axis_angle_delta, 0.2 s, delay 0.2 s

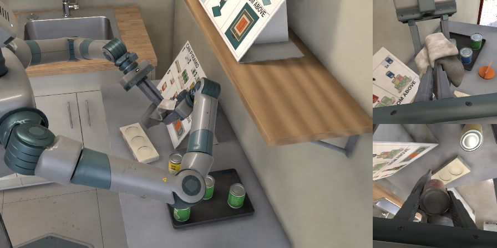R 597 -33 226, -16 60 -78, -85 -48 -19, 58. L 577 2 259, 42 -67 -61, -90 -42 -15, 9. Base. Camera 7 -1086 1225, 40 64 -65, 87 -49 6

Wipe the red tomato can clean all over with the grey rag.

right position: 0.0 0.0 0.1; rotation: 0.23 -0.58 0.78 6.9; gripper: 4.7
left position: -0.5 1.6 -2.3; rotation: -0.91 -0.37 -0.18 3.6; gripper: 0.6
base: 0.0 0.0 0.0
